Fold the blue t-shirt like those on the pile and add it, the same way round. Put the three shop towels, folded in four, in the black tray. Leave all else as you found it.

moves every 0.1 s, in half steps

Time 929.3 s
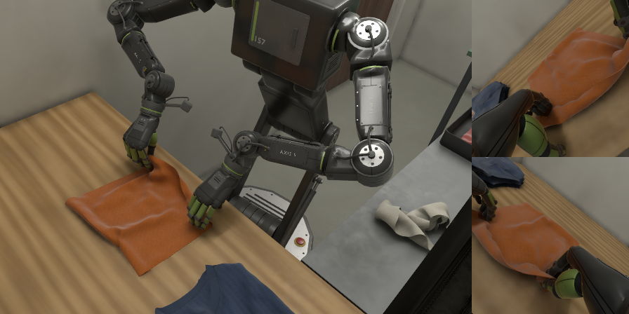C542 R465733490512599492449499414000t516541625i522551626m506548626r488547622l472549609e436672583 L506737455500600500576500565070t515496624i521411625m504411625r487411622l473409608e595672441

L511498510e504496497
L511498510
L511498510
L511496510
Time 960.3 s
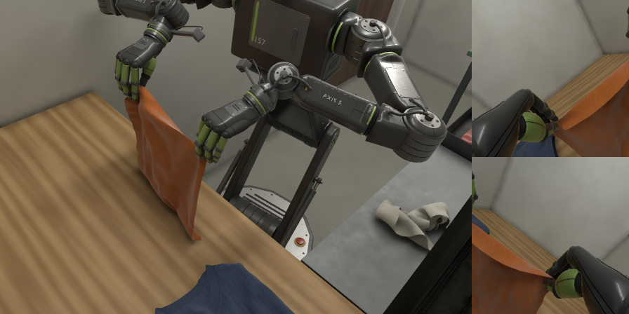C542 R458671482488592464445463425000t516541625i522551626m505547626r488547622l472549609e430653576 L500671438466593483575537554000t516459625i522446627m504448625r487453622l473451609e608644434

R477522479 L478524477
R474518475 L474518475
R474518473 L473516475
R472514472 L472516472
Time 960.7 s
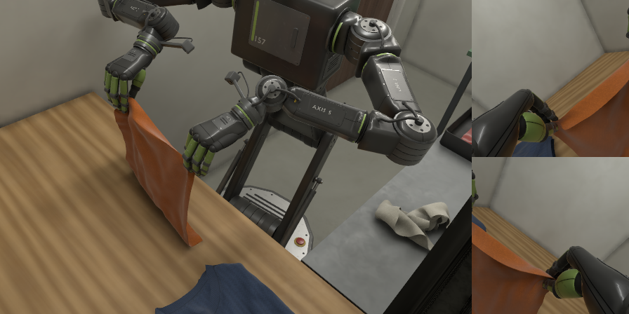C542 R452676476488592464445463425000t516541625i522551626m505547626r488547622l472549609e430655576 L494676433467593483575537554000t516459625i522446627m504448625r487453622l473451609e604646434

R470514471 L473516470
R472514472 L472514472
R471516474 L472516472
R473518475 L473518475
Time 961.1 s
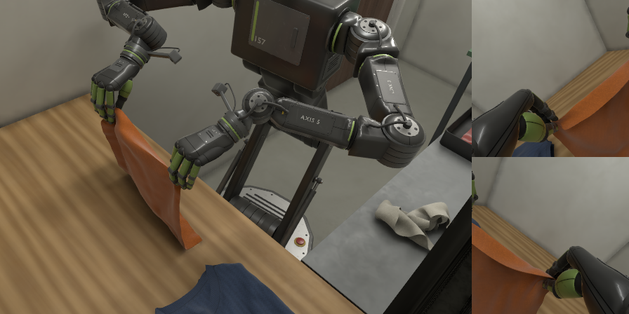C542 R446680470488592464445463425000t516541625i522551626m505547626r488547622l472549609e431657574 L488680426467593483575537554000t516459625i522446627m504448625r487453622l473451609e599648434

R474520475 L474520475
R474520475e501504489 L475520474e475506501
R474520475 L475520474e475502501
R475518474 L475518474
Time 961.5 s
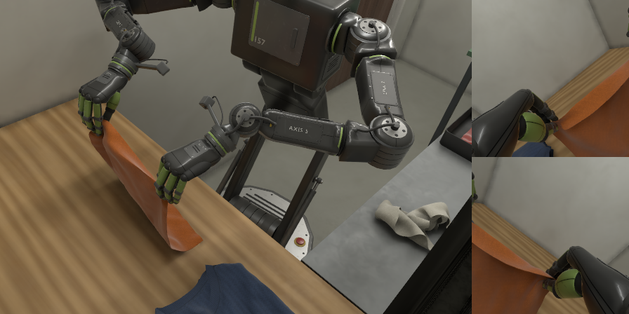C542 R440685464488592464445463425000t516541625i522551626m505547626r488547622l472549609e431658572 L482685420467593483575537554000t516459625i522446627m504448625r487453622l473451609e594650434

R477520475 L476520476
R476522476 L476522476
R474522475 L476522476
R474522475 L477522475
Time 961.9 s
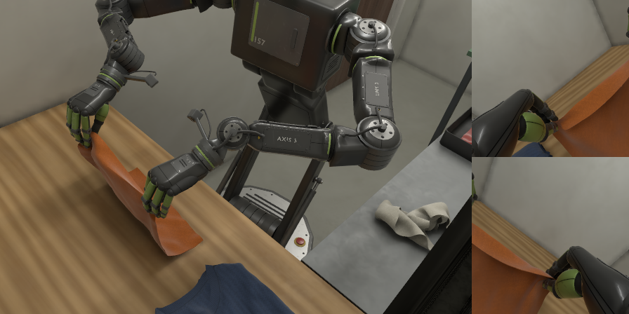C542 R434690458488592464445463425000t516541625i522551626m505547626r488547622l472549609e432661569 L476690415467593484575537554000t516459625i522446627m504448625r487453622l473451609e588652435

R476524476 L476522476
R476524476 L476524476
R478522477 L476524476
R478522477 L478524477
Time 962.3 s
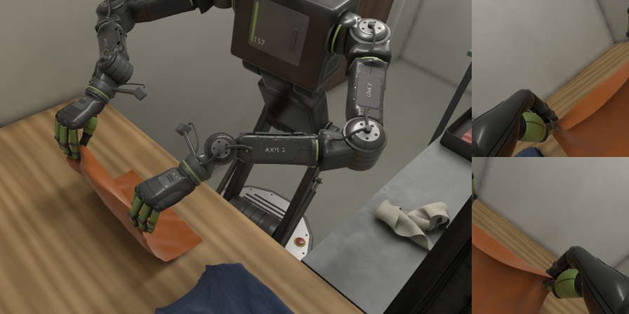C542 R428696453488592464445463425000t516541625i522551626m505547626r488547622l472549609e433663565 L470696409467593484575537554000t516459625i522446627m504448625r487453622l473451609e582654437

R478524477e505502478 L478522477
R475524478 L479524476
R478524477 L478524477
R479524480 L479524480
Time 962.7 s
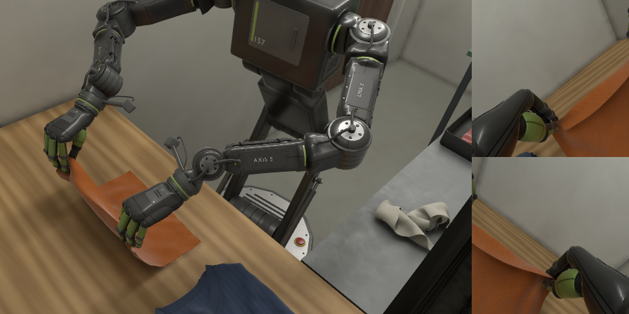C542 R423702447488592464445463425000t516541625i522551626m505547626r488547622l472549609e434664561 L465701404467593484575537554000t516459625i522446627m504448625r487453622l473451609e575656439

R482520482 L482520482
R487516486 L487516486
R492512489 L492510489
hold
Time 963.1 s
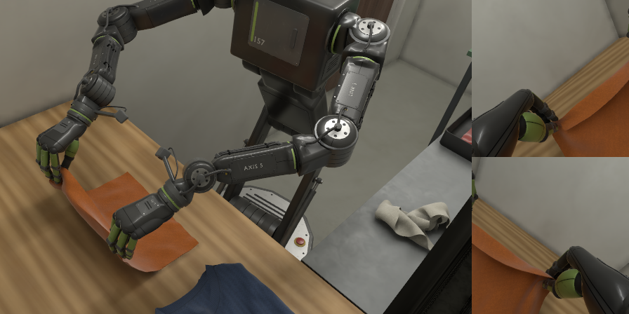C542 R419706444488592463445463425000t516541625i522551626m505547626r488547622l472549609e436666557 L461706400466593484575537554000t516459625i522446627m504448625r487453622l473451609e569657441

L503498499497500501500
hold
L504498502
hold
hold
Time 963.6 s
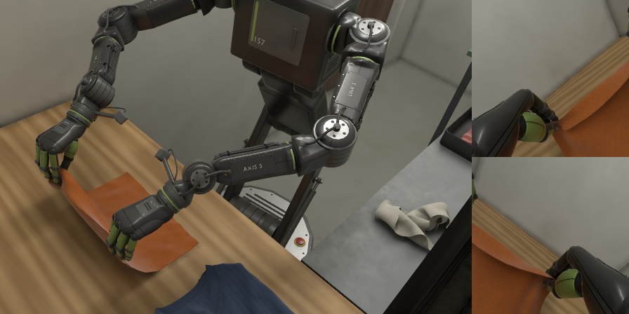C542 R419706444487592463445463425000t516541625i522551626m505547626r488547622l472549609e436666557 L461706400466593483575538554000t516459625i522446627m504448625r487453622l473451609e569658441

hold
R503496499
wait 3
R508498506 L506498505e499492497
R512498511 L512498511501500498500e506494497
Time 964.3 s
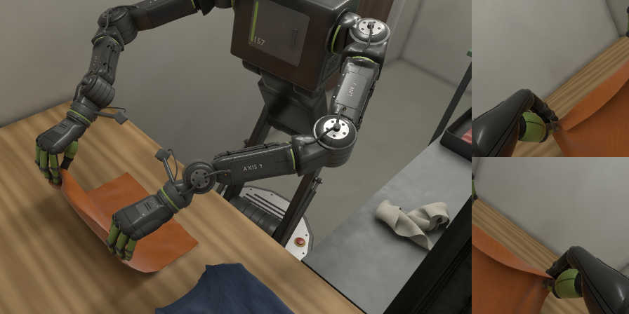C542 R419706444487592463445463425000t516541625i522551626m505547626r488547622l472549609e436666557 L461706400466593483575538554000t516459625i522446627m504448625r487453622l473451609e569657441

R516498517502502501500 L517498515e513500496
R520496522503502499500 L519500519501498498500
R526500523503502499500 L525502522502496496500
R526500523503504499500 L526500523502498496500
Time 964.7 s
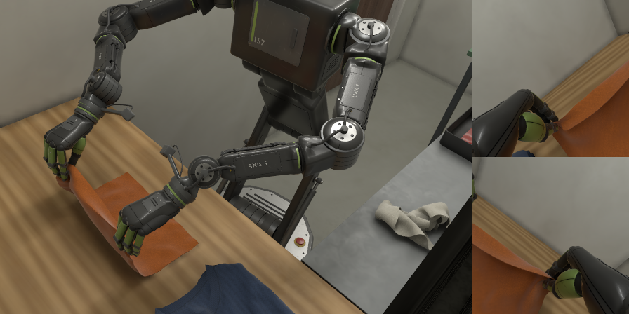C542 R423706448487593465444464425000t516541625i522551626m505547626r488547622l472549609e435666560 L465706404468593483575536556000t516459625i522446627m504448625r487453622l473451609e574658440

R526502525504504500500 L526502525502498496500
R526502525504502500500 L524502524502498496500
R527504525 L524504524
R527506525504500497500 L526506523502500496500
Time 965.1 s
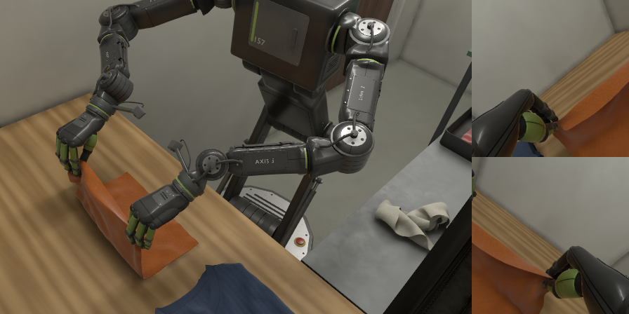C542 R428707452487594467443466425000t516541625i522551626m505547626r488547622l472549609e435668564 L469707408470594483575534557000t516459625i522446627m504448625r487453622l473451609e579659439

R526508525 L526508523
R526510523504500497500 L526508525502500496500
R526512523e499500511 L526512525502500496500
R526512523504500497500 L525514522504502497500
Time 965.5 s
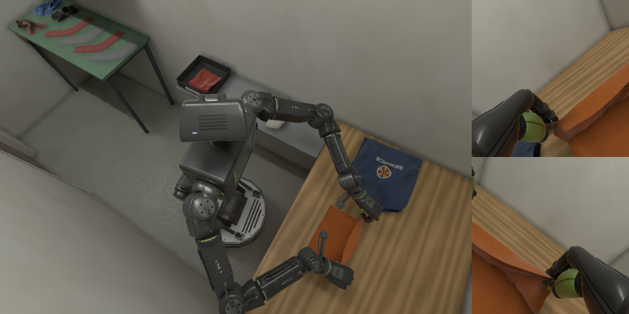C564 R593760247532595495585469458000t516541625i522551626m505547626r488547622l472549609e486718226 L628759297521595477429531563000t516459625i522446627m504448625r487453622l473451609e583711398

R474512520 L474514520502502504500
R474514520502498504500 L474514520503500503500
R475516518 L475516518503500503500e498502512
R475518518500500503500 L478518518503500503500
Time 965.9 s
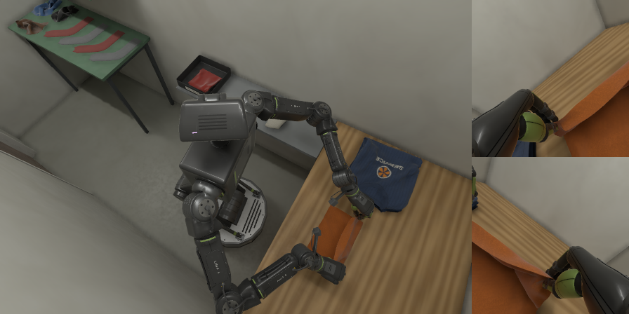C564 R588763251530595496586471459000t516541625i522551626m505547626r488547622l472549609e484719226 L623763300518596478428528564000t516459625i522446627m504448625r487453622l473451609e582712402

R476520517502500504500 L479518516503500503500
R476520517502500504500 L476522517502500504500
R476522517502500504500 L476522517502500504500
R476524517 L479522516503500503500
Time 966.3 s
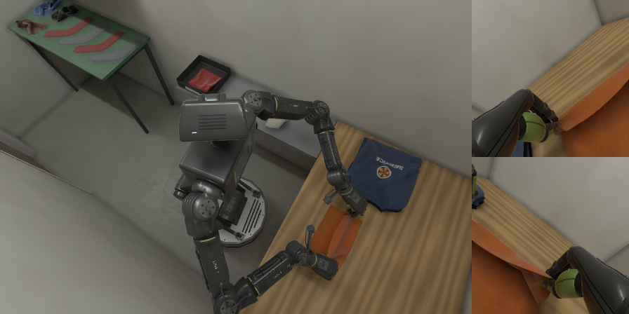C564 R583768254527596498587474458000t516541625i522551626m505547626r488547622l472549609e481721226 L618768304516597480428525564000t516459625i522446627m504448625r487453622l473451609e581714405

R477522515500500503500 L480522515503500503500
R480522515500500503500 L480524515
R480524515502500504500 L480524515503502503500
R483524515 L481524513
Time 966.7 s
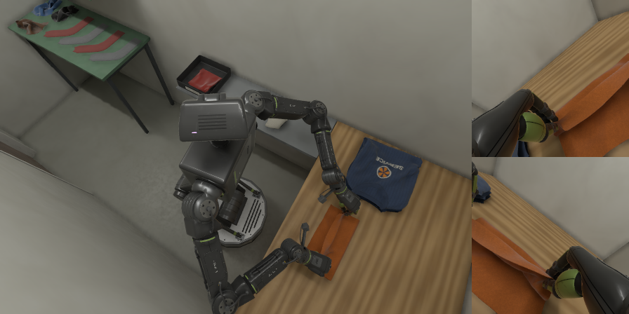C564 R578774257525597498588477458000t516541625i522551626m505547626r488547622l472549609e479723227 L614773307514597482427523565000t516459625i522446627m504448625r487453622l473451609e580717407

R484524513500500503500 L483524512502500501500
R486522511500498503500 L486522511500500503500
R488518508 L490516510
R491512505502500501500 L491512508502500501500
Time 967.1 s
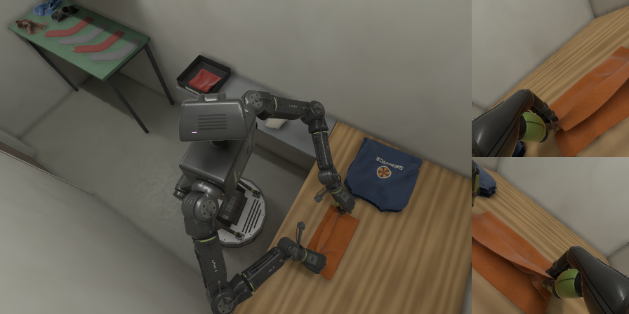C564 R575779259523597499588478459000t516541625i522551626m505547626r488547622l472549609e478726228 L611778309513598483427521565000t516459625i522446627m504448625r487453622l473451609e578719408

R493506505
Re504496498
hold
L499498502
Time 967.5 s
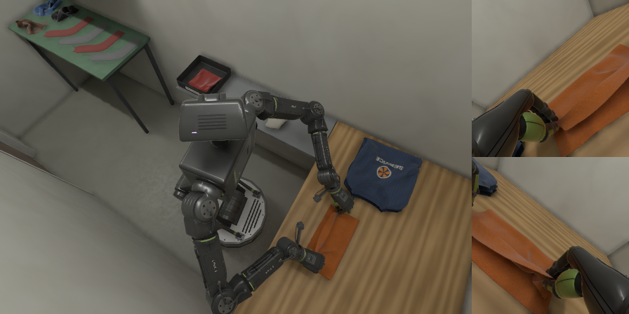C564 R575780260523597500589479458000t516541625i522551626m505547626r488547622l472549609e478725228 L611779309512598483427520565000t516459625i522446627m504448625r487453622l473451609e578720408

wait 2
R499498502 L497500503
R496500502498500499500 L496502502e501498498
R493504505 L493506505498500499500e499502502
R491506505498500499500 L492506507497500497500e496506505
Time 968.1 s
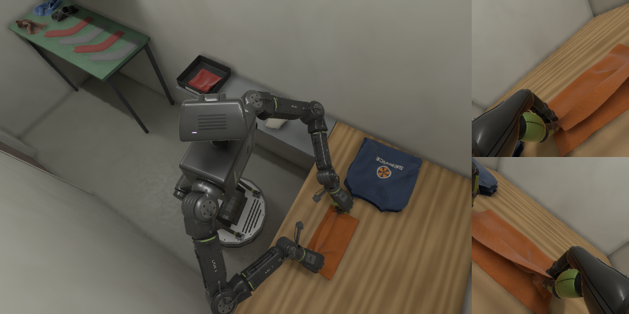C564 R574780260523597499588478459000t516541625i522551626m505547626r488547622l472549609e477726228 L610780310513598483427521565000t516459625i522446627m504448625r487453622l473451609e578720409

R491506505497500497500 L491508508
R492506504 L491510505498500496500
R492506504500502497500 L491510505
R493506505500502497500 L492508507497498497500
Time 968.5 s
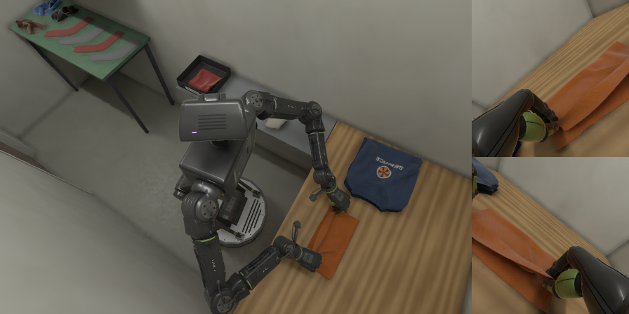C564 R573782261525597498588477458000t516541625i522551626m505547626r488547622l472549609e476727228 L609783311515597482428523565000t516459625i522446627m504448625r487453622l473451609e576722410

R491506505498500496500 L492508507
R491506505 L492508507498500499500
R493506505498500499500 L493506505500500497500
L495504503
